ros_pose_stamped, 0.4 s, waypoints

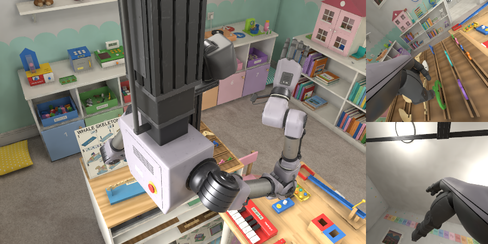R 461 -76 909, 87 49 4, -2 -3 100, 96, tips 15 -12 123, 26 105 124, 5 106 125, -16 106 122, -40 102 103. L 380 424 112, 4 -1 -100, -99 -11 -4, 13, tips 15 -27 124, 22 -67 125, 5 -44 74, -11 -40 66, -27 -37 59. Base. Camera -400 -594 1388, 48 60 -64, 79 -61 2
right_pose: {position: {x: 0.4610, y: -0.0763, z: 0.9090}, orientation: {x: 0.353, y: 0.598, z: 0.624, w: 0.359}}
right_gripper: {position: 0.0960}
right_thumb: {thumb_x: 0.0150, thumb_y: -0.0121, thumb_z: 0.1231}
right_index: {index_x: 0.0259, index_y: 0.1055, index_z: 0.1244}
right_middle: {middle_x: 0.0050, middle_y: 0.1064, middle_z: 0.1253}
right_ring: {ring_x: -0.0161, ring_y: 0.1062, ring_z: 0.1217}
right_little: {little_x: -0.0397, little_y: 0.1020, little_z: 0.1032}
left_pose: {position: {x: 0.3797, y: 0.4240, z: 0.1119}, orientation: {x: -0.744, y: 0.668, z: -0.016, w: 0.011}}
left_gripper: {position: 0.0134}
left_thumb: {thumb_x: 0.0153, thumb_y: -0.0268, thumb_z: 0.1240}
left_index: {index_x: 0.0222, index_y: -0.0667, index_z: 0.1250}
left_middle: {middle_x: 0.0050, middle_y: -0.0436, middle_z: 0.0742}
left_ring: {ring_x: -0.0113, ring_y: -0.0403, ring_z: 0.0657}
left_little: {little_x: -0.0270, little_y: -0.0374, little_z: 0.0595}
base: {forward: 0.0000, left: 0.0000, turn_left: 0.000}

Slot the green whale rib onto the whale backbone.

right_thumb: {thumb_x: 0.0150, thumb_y: -0.0120, thumb_z: 0.1231}
right_index: {index_x: 0.0259, index_y: 0.1054, index_z: 0.1244}
right_ring: {ring_x: -0.0161, ring_y: 0.1062, ring_z: 0.1218}
left_pose: {position: {x: 0.3791, y: 0.4269, z: 0.0839}, orientation: {x: -0.744, y: 0.667, z: -0.017, w: 0.015}}
left_thumb: {thumb_x: 0.0154, thumb_y: -0.0269, thumb_z: 0.1240}
left_index: {index_x: 0.0226, index_y: -0.0672, index_z: 0.1251}
left_middle: {middle_x: 0.0050, middle_y: -0.0435, middle_z: 0.0744}
left_ring: {ring_x: -0.0115, ring_y: -0.0402, ring_z: 0.0658}
left_little: {little_x: -0.0272, little_y: -0.0374, little_z: 0.0595}
base: {forward: -0.0001, left: 0.0000, turn_left: 0.000}
